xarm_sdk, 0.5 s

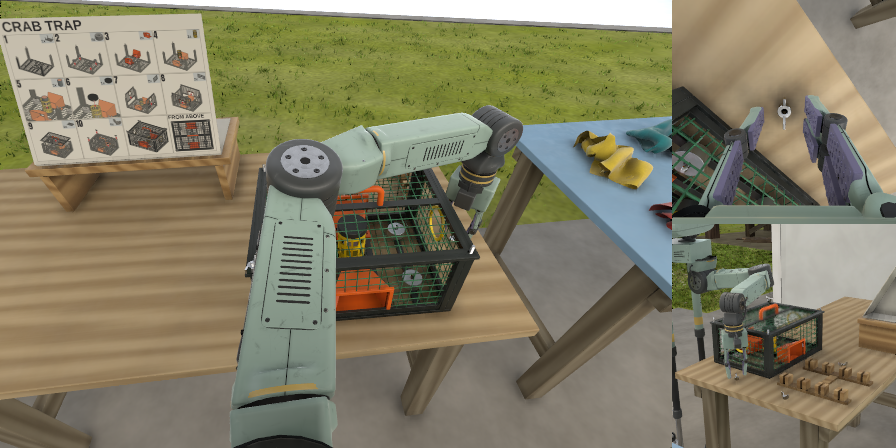R 591 -492 35, 0 0 -100, -86 -52 0, 43. Base. Head -24 44. Camera 232 -34 551, 66 -29 -69, -41 -91 0
arm.set_servo_cartesian([590.9, -492.3, 34.6, -179.8, -0.1, -58.9])
arm.set_gripper_position(304)
base.move(0.0, 0.0, 0.0)
head.move(-24.0, 43.9)

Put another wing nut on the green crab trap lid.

arm.set_servo_cartesian([591.4, -492.3, 18.8, -179.8, -0.2, -58.9])
arm.set_gripper_position(21)
head.move(-24.2, 43.9)
